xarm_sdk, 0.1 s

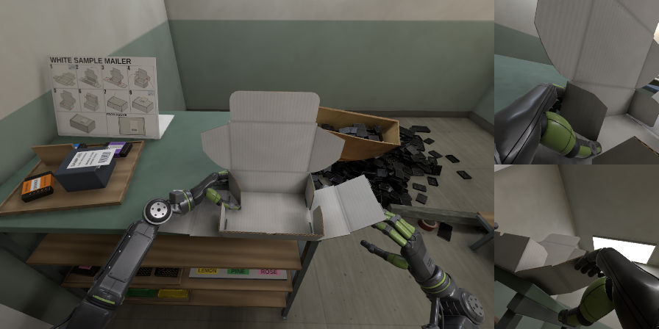R 396 -294 872, 69 70 -20, 13 15 98, 73, tips 15 2 124, 21 89 125, 4 91 125, -13 91 121, -28 93 108. L 521 39 869, 5 -89 -45, -94 11 -32, 79, tips 27 -2 125, 21 -98 126, 4 -95 125, -12 -91 122, -25 -92 108. Base. Head 1 42. Camera 103 1 1358, 74 2 -67, 2 -100 0
right.set_servo_cartesian([396.4, -293.7, 871.7, 101.5, 0.5, 135.7])
right.set_gripper_position(648)
right.move_thumb(15.1, 2.1, 124.2)
right.move_index(21.2, 89.4, 125.4)
right.move_middle(3.9, 91.3, 125.4)
right.move_ring(-12.7, 91.4, 121.4)
right.move_little(-27.8, 92.9, 107.9)
left.set_servo_cartesian([521.4, 38.8, 868.7, -144.8, -56.6, -127.3])
left.set_gripper_position(698)
left.move_thumb(26.8, -2.5, 125.0)
left.move_index(20.7, -98.0, 125.5)
left.move_middle(4.1, -94.7, 125.1)
left.move_ring(-12.4, -91.1, 121.8)
left.move_little(-25.1, -92.4, 107.9)
base.move(0.0, 0.0, 0.0)
head.move(1.2, 42.0)

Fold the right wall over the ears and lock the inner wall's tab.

right.set_servo_cartesian([396.5, -278.8, 893.4, 103.8, -4.6, 141.9])
right.set_gripper_position(656)
right.move_thumb(15.5, 1.7, 124.0)
right.move_index(21.2, 91.3, 124.9)
right.move_middle(3.9, 91.5, 125.8)
right.move_little(-27.8, 92.9, 108.0)
left.set_servo_cartesian([519.3, 36.5, 859.7, -145.3, -56.2, -127.0])
left.set_gripper_position(748)
left.move_thumb(14.8, 3.6, 124.2)
left.move_index(20.8, -96.3, 125.5)
left.move_middle(4.1, -94.9, 125.1)
left.move_ring(-12.5, -91.7, 121.8)
left.move_little(-27.5, -93.1, 107.5)
